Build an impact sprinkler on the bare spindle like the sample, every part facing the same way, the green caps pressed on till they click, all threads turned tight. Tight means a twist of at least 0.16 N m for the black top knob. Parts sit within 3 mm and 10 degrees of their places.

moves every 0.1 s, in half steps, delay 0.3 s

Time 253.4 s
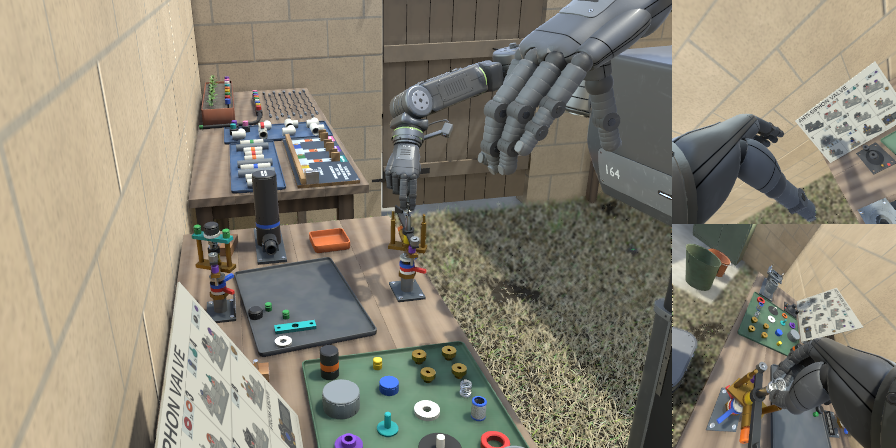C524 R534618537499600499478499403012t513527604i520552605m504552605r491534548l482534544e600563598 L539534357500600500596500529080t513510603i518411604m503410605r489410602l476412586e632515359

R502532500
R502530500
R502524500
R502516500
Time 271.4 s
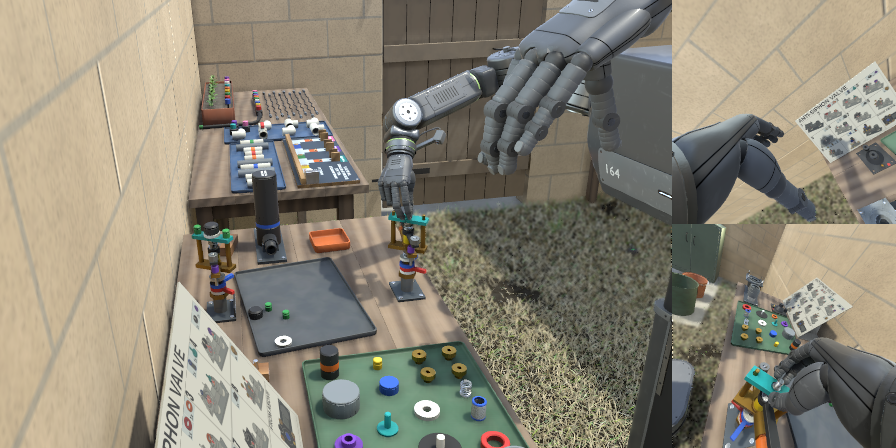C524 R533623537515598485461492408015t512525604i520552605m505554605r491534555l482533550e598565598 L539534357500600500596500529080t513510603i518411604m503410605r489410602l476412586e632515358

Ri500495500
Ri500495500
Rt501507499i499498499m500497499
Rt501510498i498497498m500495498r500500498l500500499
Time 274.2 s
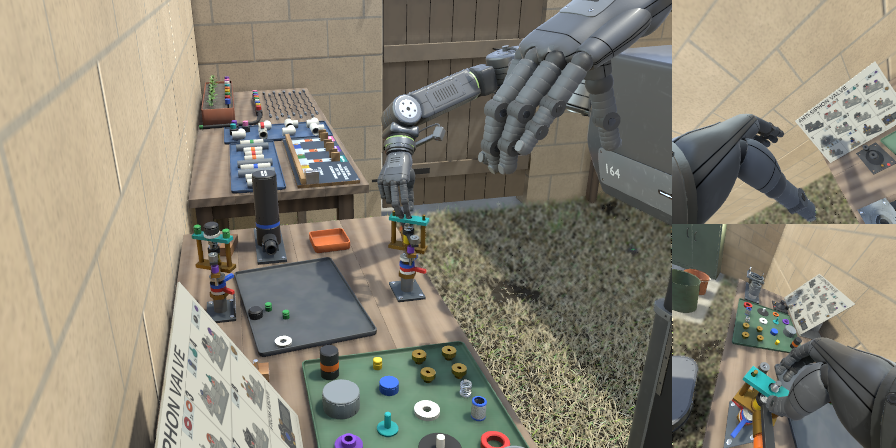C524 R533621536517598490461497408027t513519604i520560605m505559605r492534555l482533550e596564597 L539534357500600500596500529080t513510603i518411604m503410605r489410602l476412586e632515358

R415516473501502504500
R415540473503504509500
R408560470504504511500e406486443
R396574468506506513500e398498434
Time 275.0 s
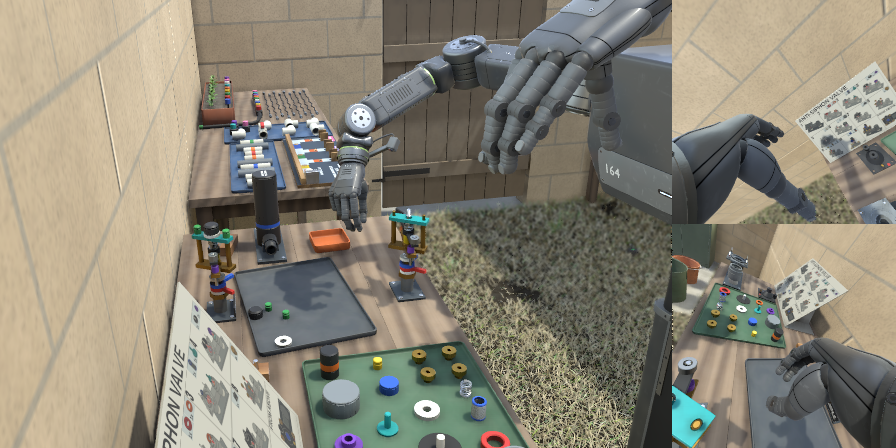C524 R506626528515599494460501408027t513520604i520560605m505559605r492534555l482533550e568557586 L539534357500600500596500529080t513510603i518411604m503410605r489410602l476412586e632515358

R396578466506506515500
R408568470506506513500
R421560474504504511500
R435548479505504509500
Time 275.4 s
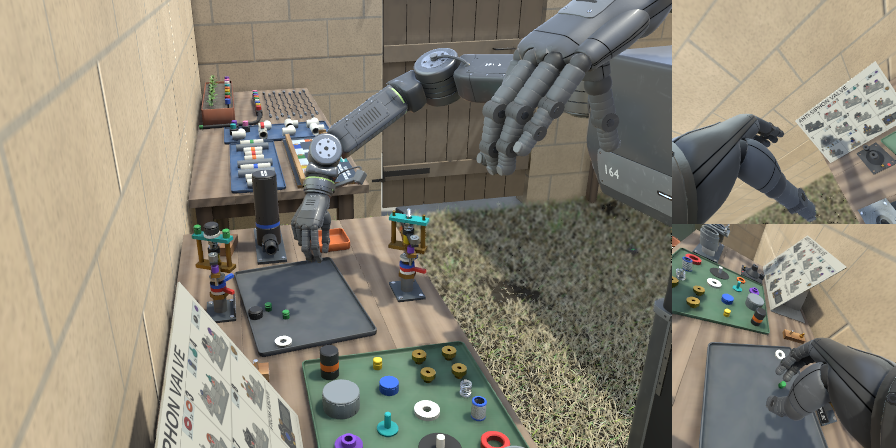C524 R486640523509600497456501410027t513520604i520560605m505559605r492534555l482533550e553563571 L538535357500600500596500529080t513510603i518411604m503410605r489410602l476412586e632515358

R448540485503504507500e477564411
R463528490503504507500
hold
hold
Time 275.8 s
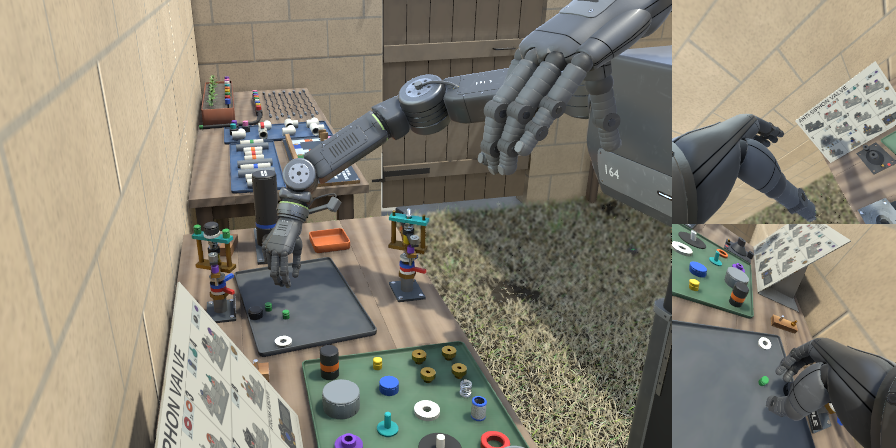C524 R472650518503600499454501411027t513520604i520560605m505559605r492534555l482533550e544574555 L539535356500600500596500529080t513510603i518411604m503410605r489410602l476412586e632515358

R502502502
hold
hold
hold
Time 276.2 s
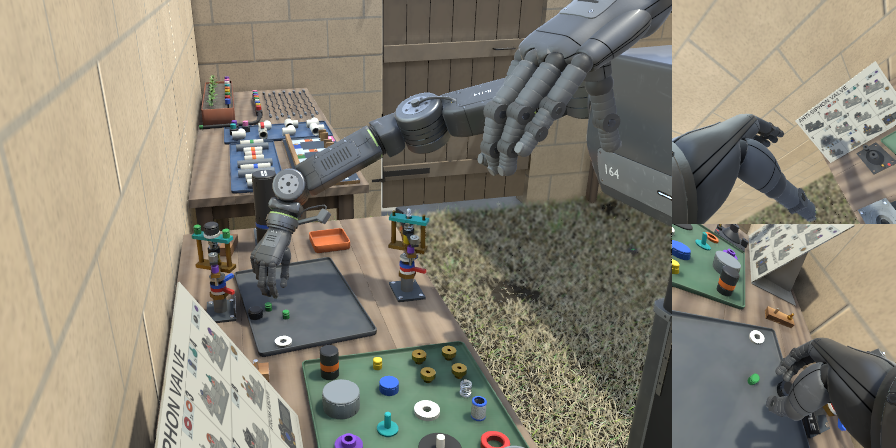C524 R467653517501600500453500412027t513520604i520560605m505559605r492534555l482533550e542580547 L539535356500600500596500529080t513510603i518411604m503410605r489410602l476412586e633515358

hold
hold
R504496501
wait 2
R504498501
hold
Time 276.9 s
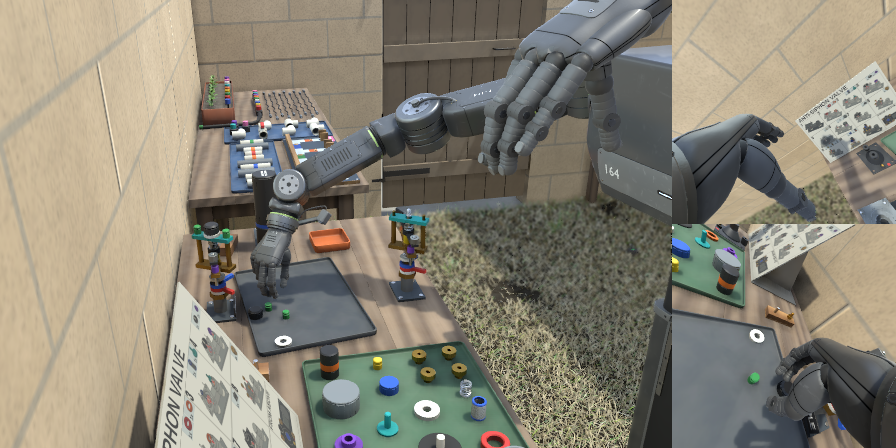C524 R467654517501600500453500412027t513520604i520560605m505559605r492534555l482533550e543580547 L539535356500600500596500529080t513510603i518411604m503410605r489410602l476412586e632515358

hold
R515510486t500502500i500499500m500499500
R523522473t500507499i499496499m500496499r500500499l500500499
R526538468t500502500i500498500m500499500r500500501l501500500
R523546472t500507499i499496499m500496499r500500499l500500499
R516546480t500497501i500501501m500501501r500500501l500500501
R510538490i500501500m500501500
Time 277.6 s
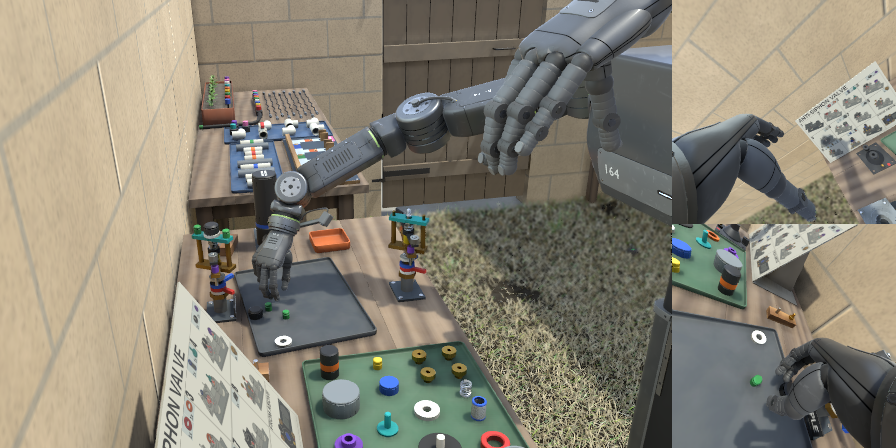C524 R469656514501600500453500412022t513523604i520557605m505557605r492534555l482533549e543580548 L539535356500600500596500529080t513510603i518411604m503410605r489410602l476412586e632515358

R507526495
hold
hold
hold
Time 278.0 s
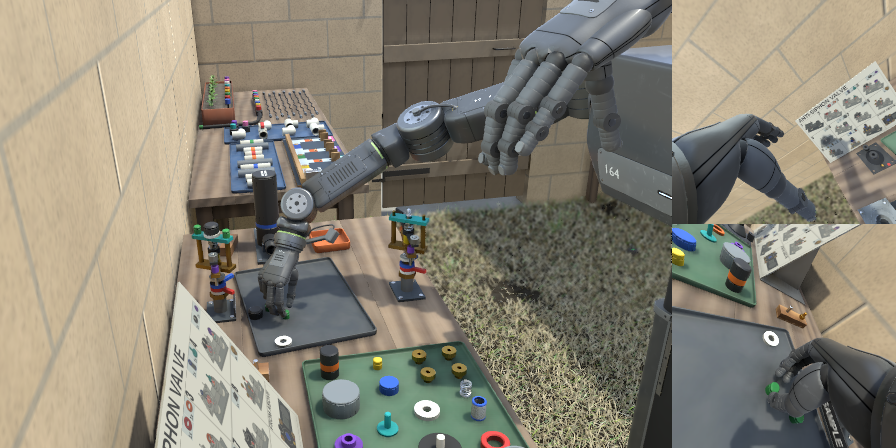C524 R471662511501600500453500412022t513523604i520557605m505557605r492534555l482533550e543584546 L539535356500600500596500529080t513510603i518411604m503410605r489410602l476412586e632515358

hold
Rt500506499i500496500m500496500
hold
Rt500506500i500496500m500496500
Ri500496500m500496500
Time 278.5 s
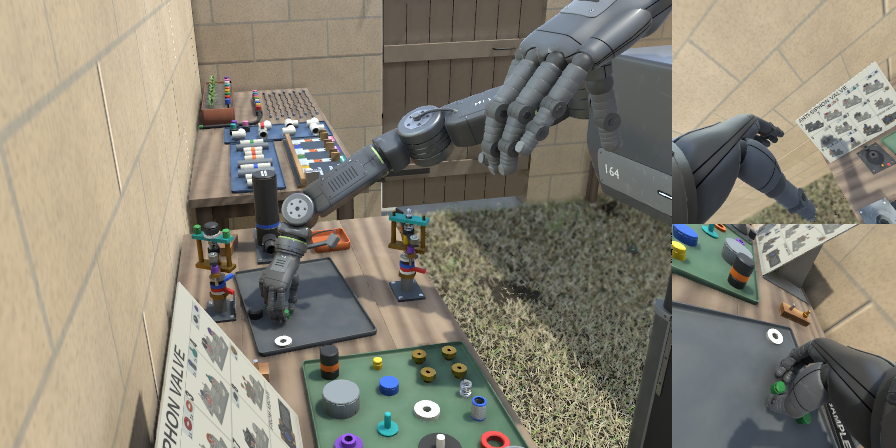C524 R471664511501600500453500412024t513521605i520558605m505558605r492534556l482533550e544586545 L539534356500600500596500529080t513510603i518411604m503410605r489410602l476412586e632515358

Rt500503500i500496500m500496500
Rt500504500i500496500m500496500
Rt500504500i500496500m500495500
Rt500499500i500496500m500501500
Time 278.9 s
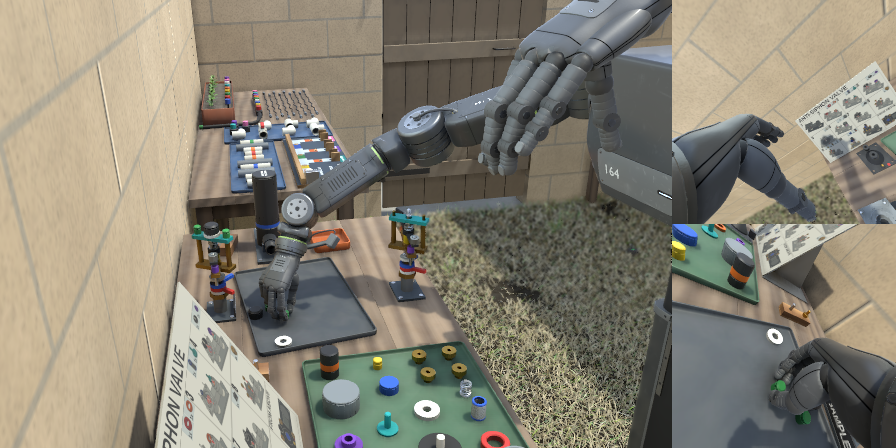C524 R471664511501600500453500412013t513527604i520553605m505553605r492534556l482533550e544586544 L539535356500600500596500529080t513510603i518411604m503410605r489410602l476412586e632515358

Ri500495500m500501500
Rt500504499i500499500m500498499
Rt500510498i499498499m500495499r500500498l500500499
Rt500509498l500500498
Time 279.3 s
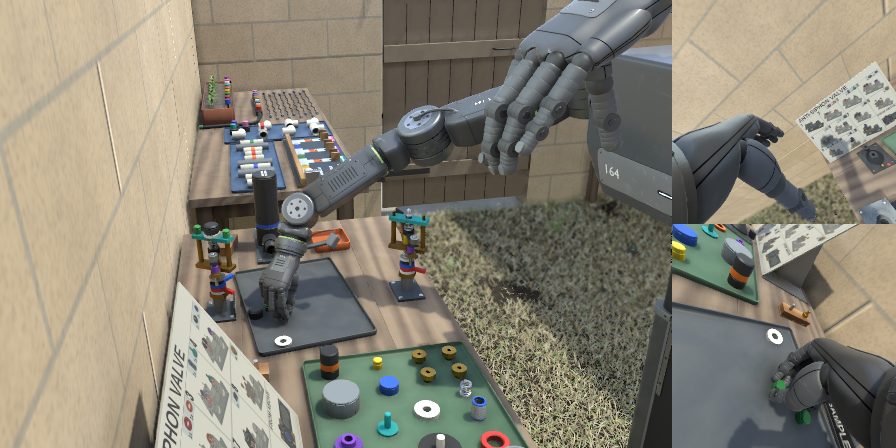C524 R471664511501600500453500412009t513528605i520549605m505550606r492534556l482533550e544585545 L539535356500600500596500529080t513510603i518411604m503410605r489410602l476412586e632515358

R504492501i499497499r500500497l501500498
R504484503t500507498m499494498l501500498
R509474506r500500498l501500498
R520464512500498500500r500500498l500500498
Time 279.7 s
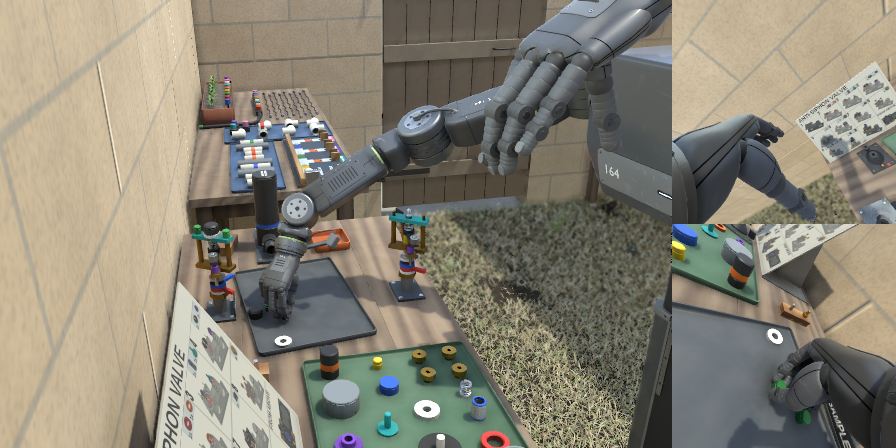C524 R471664511501600500453500412007t513530605i520548605m506551606r492534554l482533549e544585545 L539535356500600500596500529080t513510603i518411604m503410605r489410602l476412586e632515358

R535452520
R553438531r500500498l500500498e523436591
R574428543498496500500t500509497i500497498r500500498e539424606
R592418554t500510497m500494497r500500498l500501498
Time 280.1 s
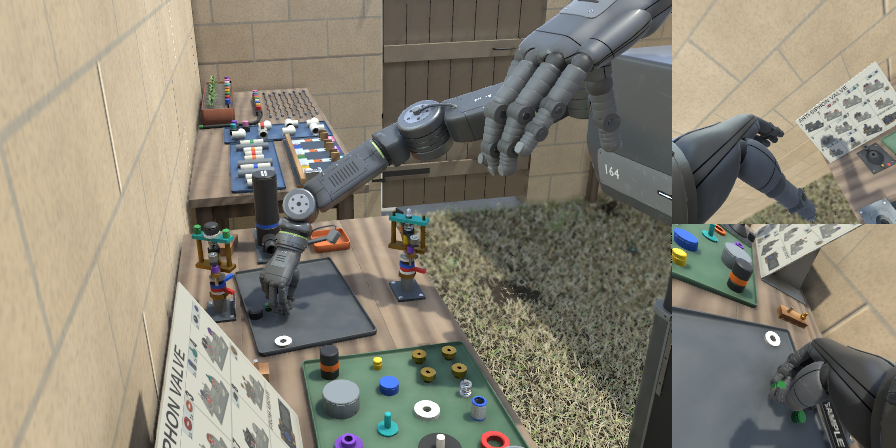C524 R472661512501600500453501412006t513530605i519547605m505550606r492534552l483533547e544583549 L539535356500600500596500529080t513510603i518411604m503410605r489410602l476412586e632515358

R607410563498496500500t500511496i499496498r500501498
R614406566i499497499
R616404567500496498500l500501499
R616404567500496498500t500510497r499501499
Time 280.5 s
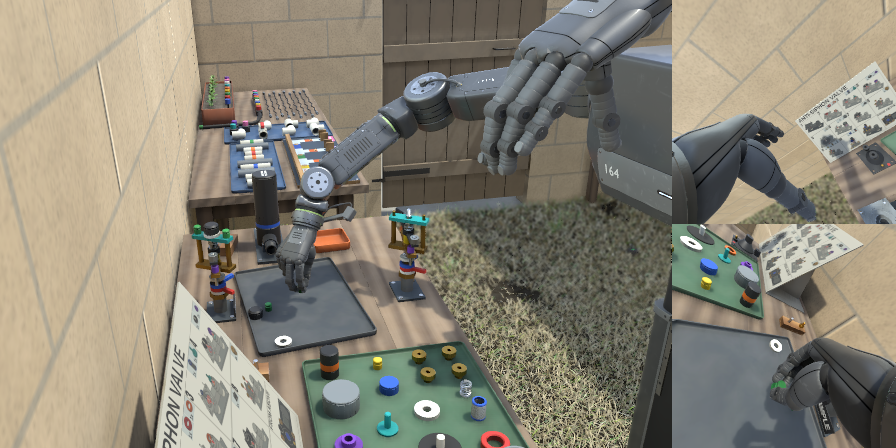C524 R481651518500600500454500411006t513530605i520547605m505550606r492533550l482533545e550571565 L539534356500600500596500529080t513510603i518411604m503410605r489410602l476412586e633515358

R611408564500494498500
R603414560
R592424552
R581434546500496498500
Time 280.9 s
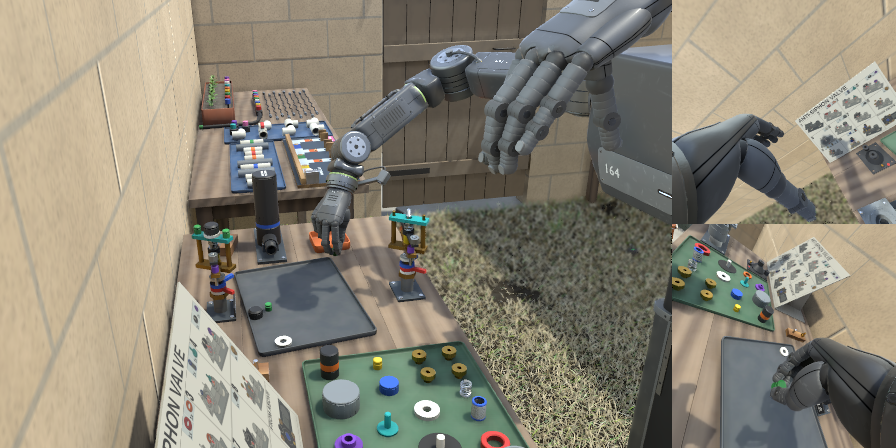C524 R499635528499600500456500410006t513530604i520547605m505550606r492534548l482535544e566561584 L539534357500600500596500529080t513510603i518411604m503410605r489410602l476412586e632515358

R566444540m500493497r500501499l500500499
R553454531
R539468523
hold
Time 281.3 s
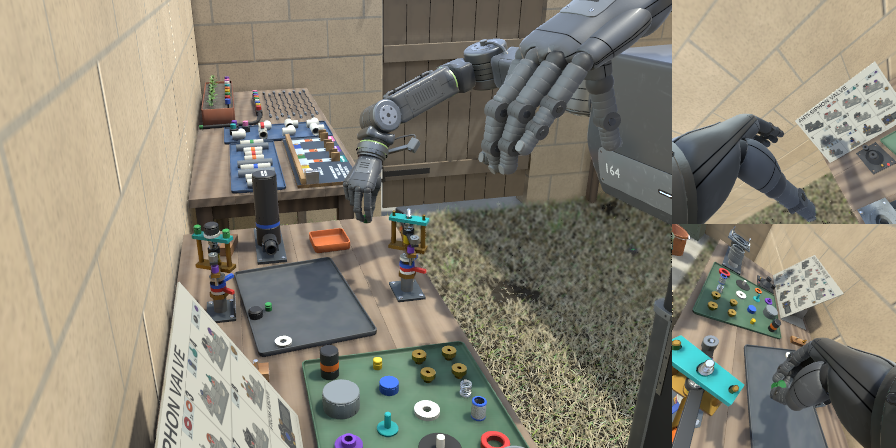C524 R515623537499600500457500410006t513530605i520547605m505550606r491535548l482535544e585560594 L539534357500600500596500529080t513510603i518411604m503410605r489410602l476412586e632515358

R511492506
hold
hold
hold
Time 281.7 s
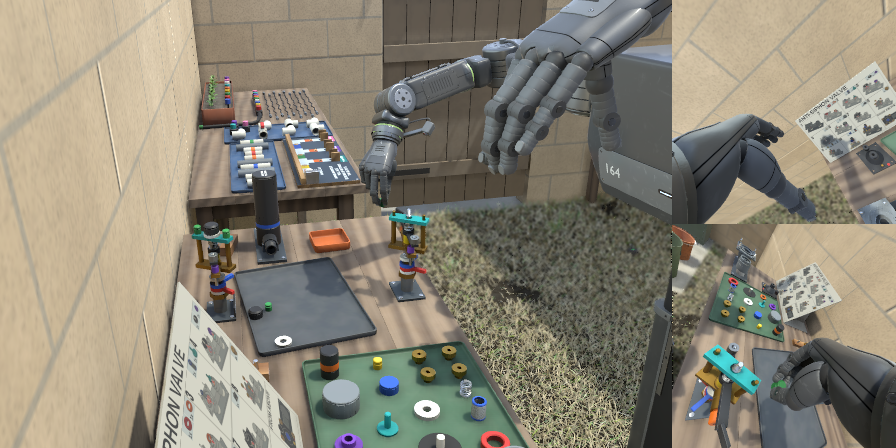C524 R522617541499600500458500409006t513530605i520547605m505550606r491536547l482535543e594560597 L539534357500600500596500529080t513510603i518411604m503410605r489410602l476412586e632515358

R513500496e506508499
R521502494
R528502491500500502500
R528504489
R524506490502500502500t499510496
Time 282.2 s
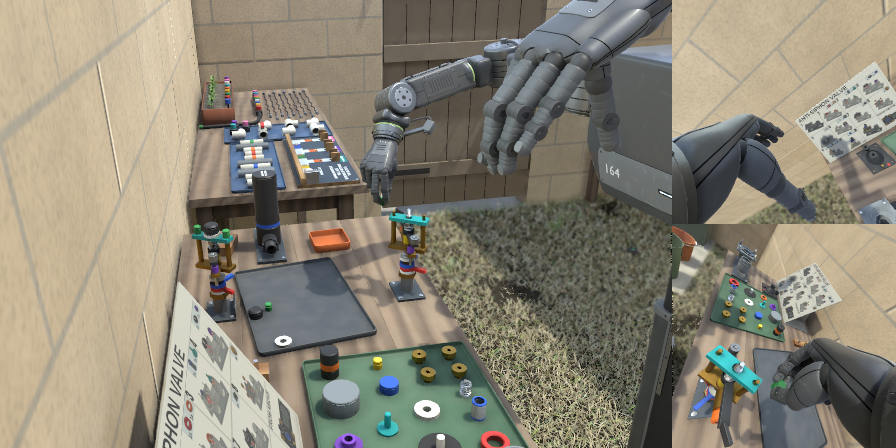C524 R522617542500600500458500409006t513530605i520547605m505550606r491536547l482535543e595560597 L539535357500600500596500529080t513510603i518411604m503410605r489410602l476412586e632515358

R517508493
R511508498
R506508499
R504510501
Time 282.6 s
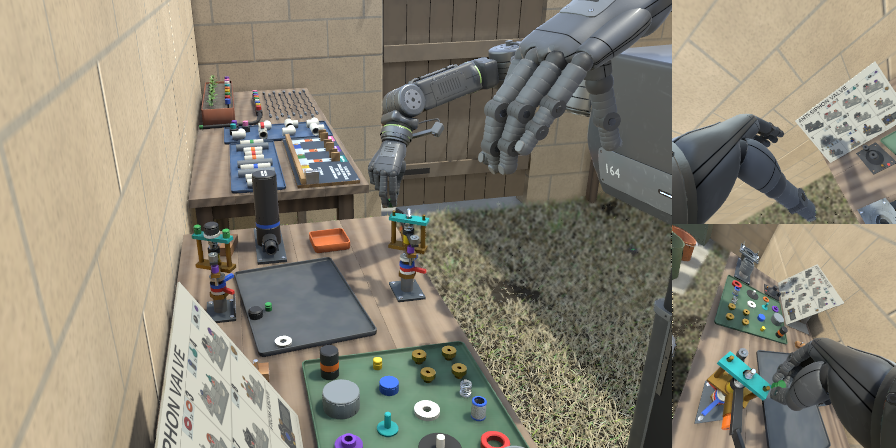C524 R527618540499600501458500409006t513530604i520547605m505550606r491536547l482535543e598562598 L539534357500600500596500529080t513510603i518411604m503410605r489410602l476412586e632515358

R502512500
R502512500
R502512500
hold
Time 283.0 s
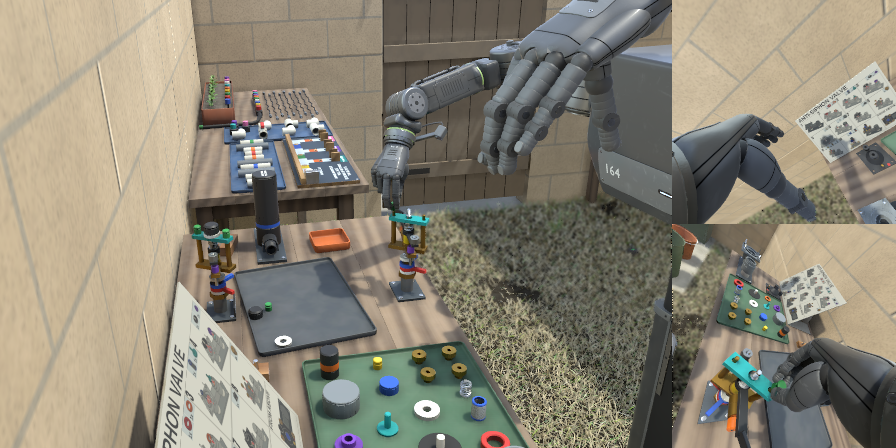C524 R527619540499600501458500409006t512530604i520547605m505550606r491536547l482535543e598562598 L539535357500600500596500529080t513510603i518411604m503410605r489410602l476412586e632515358

hold
R502502498
Rt499510497i500498499m500492496
hold
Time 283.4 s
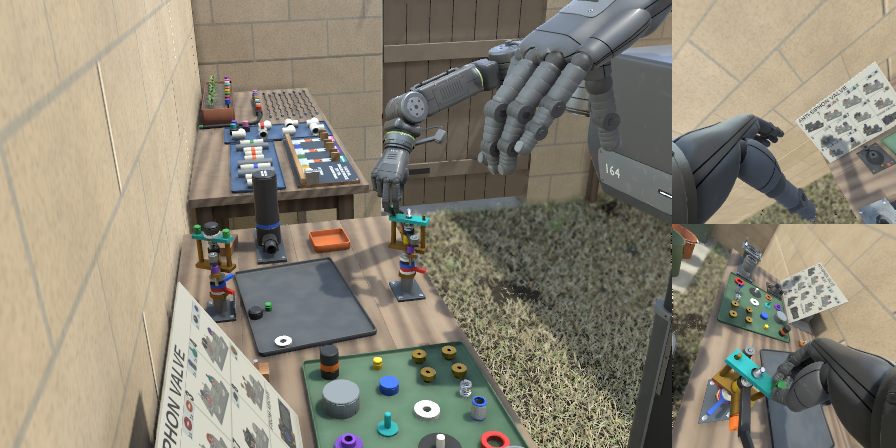C524 R527621540499600501458500409006t512530604i520547605m505550606r491536547l482535543e598562598 L539534357500600500596500529080t513510603i518411604m503410605r489410602l476412586e632515358

R502498500
Rt500505499i500499500m500496499
Rt500501500i499500500m499500500
Rt500499500i500501500m500501500
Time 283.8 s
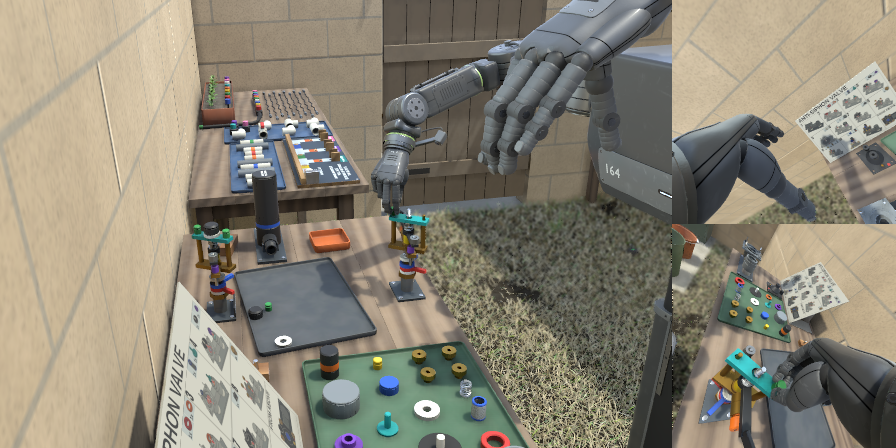C524 R527621540499600501458500409006t512530604i520547604m505550605r491536547l482535543e598561598 L539534357500600500596500529080t513510603i518411604m503410605r489410602l476412586e632515358

Ri500502500m500502500
Rt500498499i500503500m500502500
Rt500498499i500503500m500503499
Rt500494500i500507501m500506500r500500502l500499503
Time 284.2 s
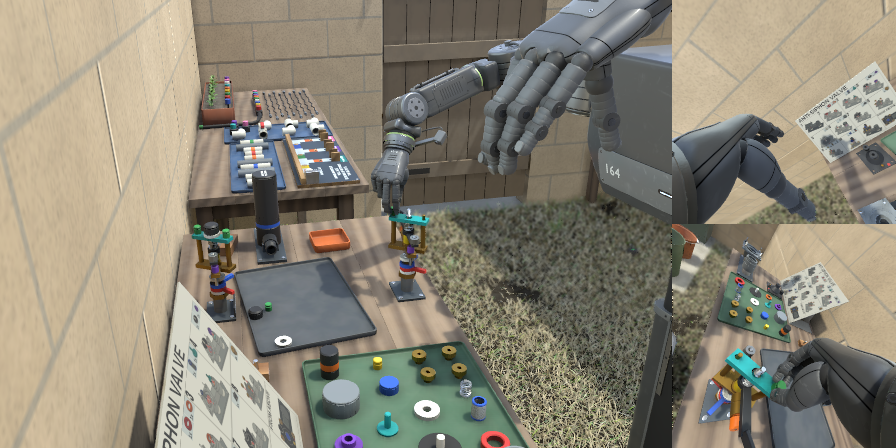C524 R527621540499600501458500409008t512528605i520547605m505551606r491536547l482535543e598561598 L539534357500600500596500529080t513510603i518411604m503410605r489410602l476412586e632515358

Rm500505500r500499503
Ri500505500m500503500r500498506l501499505
Rt501498500
Rr500500503l500500502
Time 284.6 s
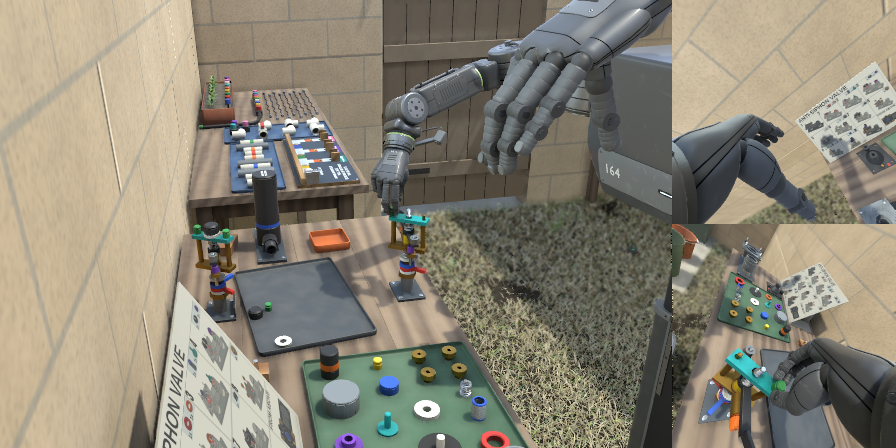C524 R527621540499600501458500409015t512526604i520552605m505554605r491536547l481535543e598561598 L539534357500600500596500529080t513510603i518411604m503410605r489410602l476412586e632515358

Rr500500502l500500501
R502492500r500500502l500500501
R502478500498500498500
R499472496l500500501
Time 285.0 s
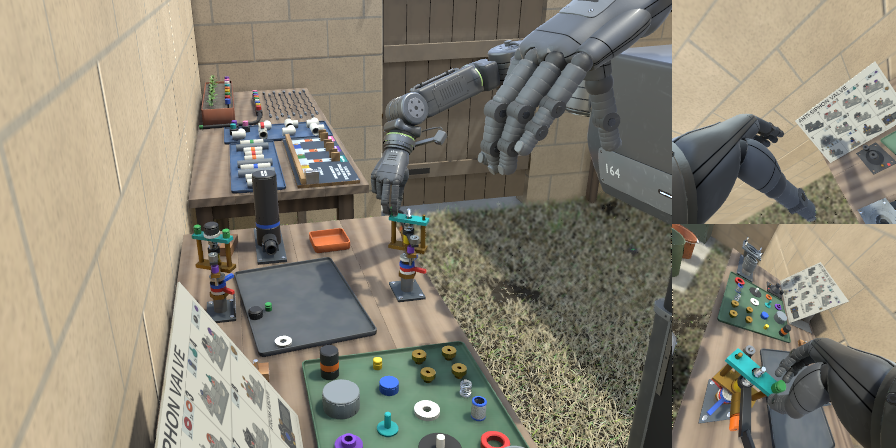C524 R527621540499600501458500409022t513522604i520556605m505557605r491534553l482534548e598561598 L539534357500600500596500529080t513510603i518411604m503410605r489410602l476412586e632515358

R494474487496500497500r500500501
R488484478
R484492473
R486498477
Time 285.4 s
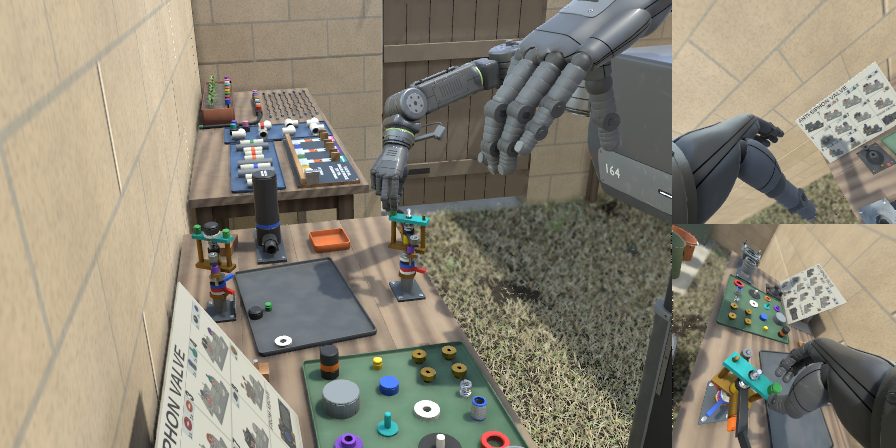C524 R527618539500600500458500409023t513522604i520556605m505557605r491534555l482533549e598561598 L539534357500600500596500529080t513510603i518411604m503410605r489410602l476412586e632515358

R492502486
R497504493
R500506498500500500500
R500508500
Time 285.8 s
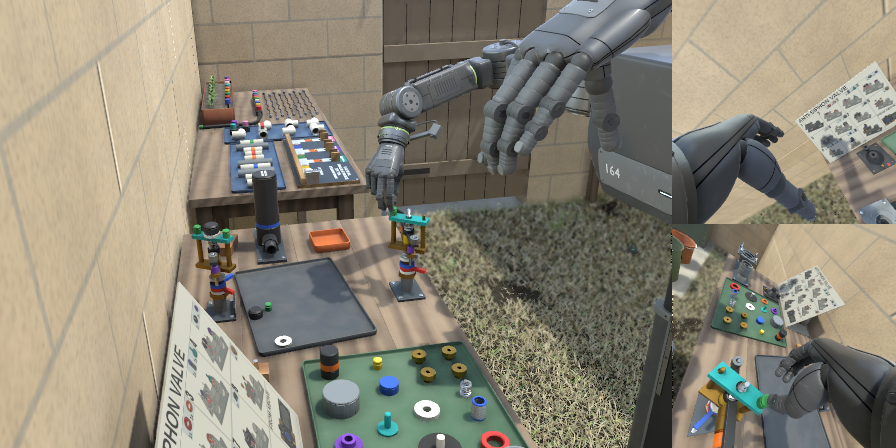C524 R524617536500600499459500409023t513522604i520556605m505557605r491534555l482533549e594561597 L539535357500600500596500529080t513510603i518411604m503410605r489410602l476412586e632515358

R500508502
R498508502
R500512502
R502518500
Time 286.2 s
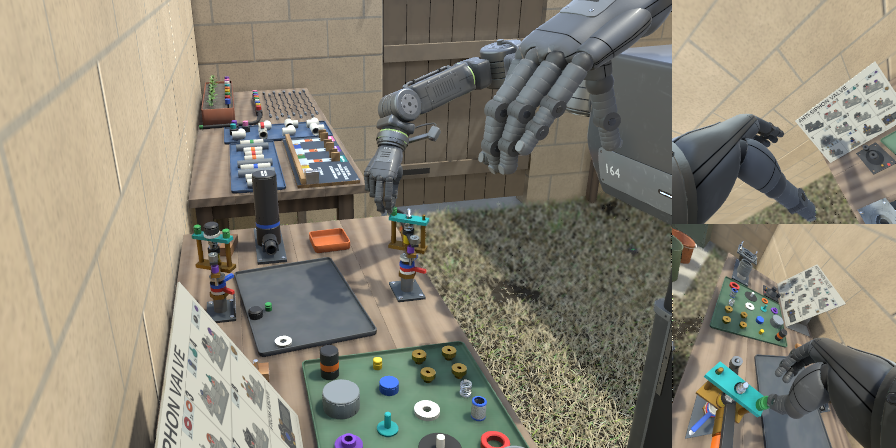C524 R524618535500600499458500409022t513522604i520556605m505557605r491534555l482533549e592561597 L539534357500600500596500529080t513510603i518411604m503410605r489410602l476412586e632515358

R502524500
R502528502t501498501
R497526504
Rt501497502
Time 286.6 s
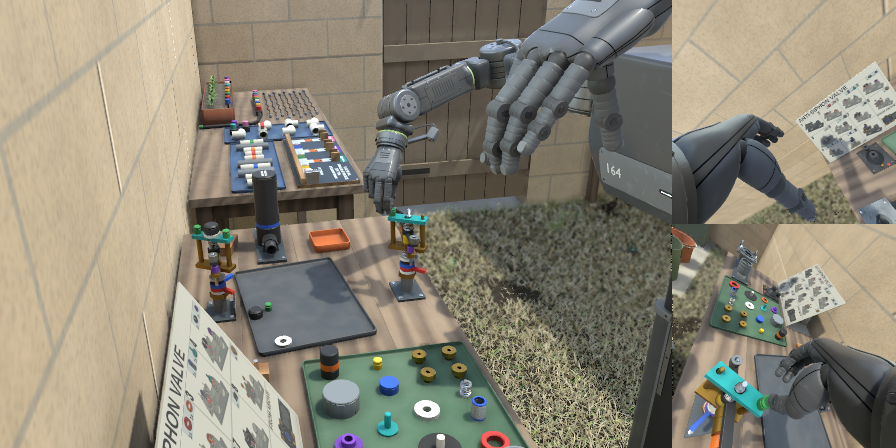C524 R523619535500600500459500409021t512523604i520556605m505557605r491534555l482533549e592560596 L539534356500600500596500529080t513510603i518411604m503410605r489410602l476412586e632515358

R500524500t501496502
hold
R506524501t501495502
hold
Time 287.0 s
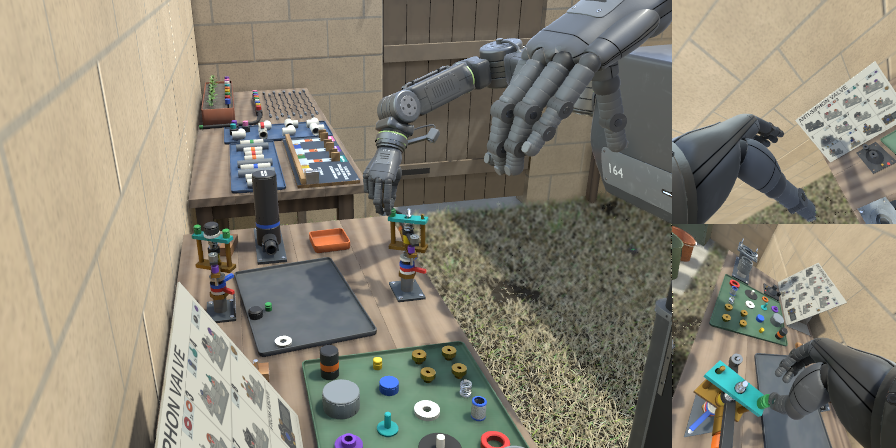C524 R523619535500600500458501409021t513524603i520556605m505557605r491534555l482533549e591560596 L540534356500600500596500529080t513510603i518411604m503410605r489410602l476412586e632515358

R505524507t502496503
R503524509
R501526506t503495503
R499522504
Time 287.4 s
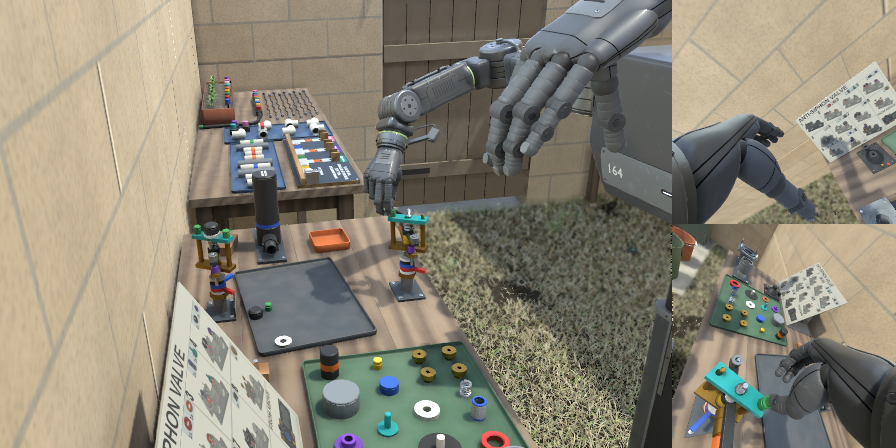C524 R524619535500600501458501409022t511523604i520556605m505557605r491534555l482533549e591560596 L539535356500600500596500529080t513510603i518411604m503410605r489410602l476412586e632515358

R499516504t503493501
R501508504t503493501
R503502505t503493500
R506496503
